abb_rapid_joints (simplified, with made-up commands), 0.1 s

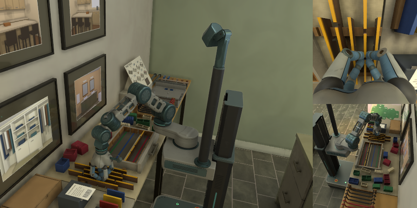R joints 13 -76 44 85 0 51 17, 425 365 823, 0 -1 -100, 70 72 -1, 7, tips 0 -12 156, 14 0 156, 0 14 156, -12 0 156. Torso joints 562. Base. Camera -83 1344 1749, 22 -88 -41, -96 -28 7
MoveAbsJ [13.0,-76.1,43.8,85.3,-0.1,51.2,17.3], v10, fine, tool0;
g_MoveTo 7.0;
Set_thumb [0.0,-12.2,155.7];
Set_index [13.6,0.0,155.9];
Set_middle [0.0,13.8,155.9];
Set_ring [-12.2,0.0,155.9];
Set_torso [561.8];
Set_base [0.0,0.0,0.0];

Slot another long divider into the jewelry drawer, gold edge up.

MoveAbsJ [12.9,-76.0,42.5,85.3,-0.1,52.4,17.4], v60, fine, tool0;
g_MoveTo 0.0;
Set_thumb [0.0,10.8,140.8];
Set_index [-21.4,0.0,129.3];
Set_middle [0.0,-20.2,129.9];
Set_ring [22.0,0.0,129.4];
